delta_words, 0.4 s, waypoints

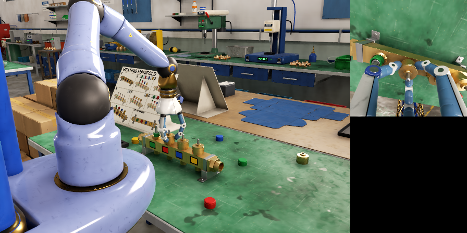R -31 409 1066, 0 100 0, 52 0 -85, 33, tips 0 -26 147, 20 12 146, -21 13 147. Base. Camera 506, -1 30 95, 100 3 0

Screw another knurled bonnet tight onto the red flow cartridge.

R left 2 up 1 cw 38 close 15t500514495i484491492m516486491 B500500500
